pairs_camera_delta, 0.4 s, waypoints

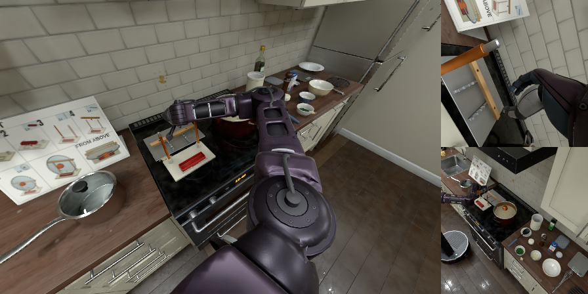R -199 -104 652, 8 24 97, -81 -55 20, 32, tips 12 17 105, 20 61 106, 5 62 105, -8 33 56, -18 33 50. Base. Camera 581, 0 -67 -74

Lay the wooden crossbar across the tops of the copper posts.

position x=-45 y=-37 z=+52 rotation rx=-16.2 ry=+4.5 rz=+12.9 grip=+1 thumb thumb_x=+0 thumb_y=+0 thumb_z=+0 index index_x=+0 index_y=+0 index_z=+0 middle middle_x=+0 middle_y=+0 middle_z=+0 ring ring_x=+0 ring_y=+0 ring_z=+0 little little_x=+0 little_y=+0 little_z=+0 | base forward=+0 left=+0 turn_left=+0.0
